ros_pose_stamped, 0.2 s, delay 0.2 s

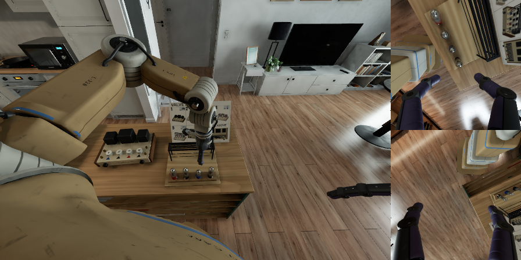R 318 -259 1279, 0 0 -100, 0 100 0, 126, tips 0 -74 146, 0 74 147. L 388 156 1097, 10 -4 -99, 99 14 9, 68, tips 0 45 146, 0 -39 147. Base. Head 29 46. Camera 87 38 1583, 61 33 -72, 48 -88 0
right_pose: {position: {x: 0.3184, y: -0.2589, z: 1.2785}, orientation: {x: -0.001, y: -1.000, z: -0.001, w: 0.001}}
right_gripper: {position: 0.1261}
right_thumb: {thumb_x: 0.0000, thumb_y: -0.0744, thumb_z: 0.1461}
right_index: {index_x: 0.0000, index_y: 0.0736, index_z: 0.1467}
left_pose: {position: {x: 0.3883, y: 0.1559, z: 1.0975}, orientation: {x: 0.656, y: 0.753, z: 0.017, w: 0.049}}
left_gripper: {position: 0.0677}
left_thumb: {thumb_x: 0.0000, thumb_y: 0.0450, thumb_z: 0.1460}
left_index: {index_x: 0.0000, index_y: -0.0393, index_z: 0.1467}
base: {forward: 0.0000, left: 0.0000, turn_left: 0.000}
head: {pan: 0.499, tilt: 0.801}

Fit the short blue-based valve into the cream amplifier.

right_pose: {position: {x: 0.3184, y: -0.2588, z: 1.2784}, orientation: {x: -0.001, y: -1.000, z: -0.001, w: 0.001}}
left_pose: {position: {x: 0.3860, y: 0.1738, z: 1.0291}, orientation: {x: 0.397, y: 0.915, z: -0.001, w: 0.073}}
left_thumb: {thumb_x: 0.0000, thumb_y: 0.0423, thumb_z: 0.1464}
left_index: {index_x: 0.0000, index_y: -0.0419, index_z: 0.1469}
base: {forward: 0.0001, left: -0.0002, turn_left: 0.000}
